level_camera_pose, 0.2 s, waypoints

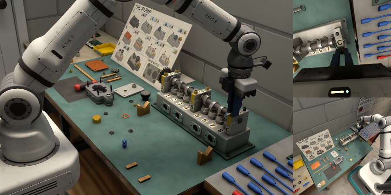R 269 557 933, 0 100 1, 43 1 -90, 12. Base. Camera 709, 1 48 88, 100 -1 0
R567639483500600501543501410012 B500500500

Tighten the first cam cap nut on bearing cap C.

R567639483500600501543501410027
